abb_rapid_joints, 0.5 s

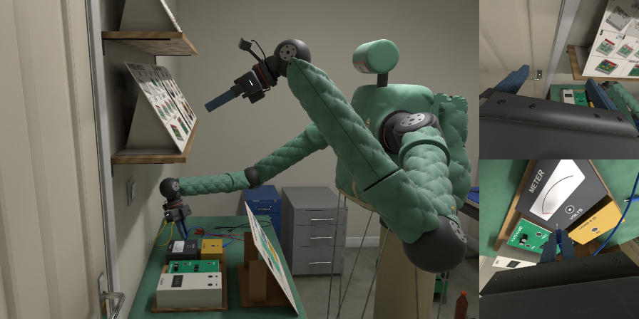R joints 42 35 -43 87 73 -101 -95, 790 -234 129, -24 28 -93, -76 -65 0, 12. L joints 60 53 -19 119 -112 83 23, 768 340 722, 78 -37 -50, -40 -91 4, 110. Torso joints 848. Base. Camera 957 1260 793, -25 -94 -22, -97 26 0
T_ROB_R: MoveAbsJ [41.6,35.1,-43.0,86.8,72.7,-101.2,-95.0], vmax, fine, tool0;
T_ROB_R: g_MoveTo 11.7;
T_ROB_L: MoveAbsJ [59.7,53.4,-19.2,118.6,-111.6,82.7,23.0], vmax, fine, tool0;
T_ROB_L: g_MoveTo 110.0;
Set_torso [847.8];
Set_base [0.0,0.0,0.0];

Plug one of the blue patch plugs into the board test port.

T_ROB_R: MoveAbsJ [35.0,32.0,-34.2,87.9,76.4,-91.6,-72.4], vmax, fine, tool0;
T_ROB_R: g_MoveTo 0.0;
